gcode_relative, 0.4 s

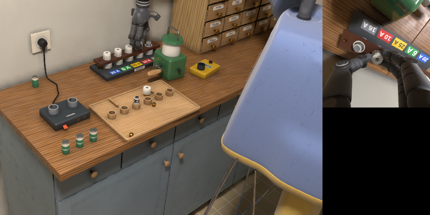R 782 -228 949, 0 1 -100, -17 99 1, 22, tips 0 -23 176, 15 21 178, -15 23 178. Camera -201 1221 1817, 41 -71 -57, -83 -55 9

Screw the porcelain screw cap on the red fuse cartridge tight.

G91 G1 X-1.6 Y0.2 Z-0.6 A0.0 B0.3 C-41.6 S7.2
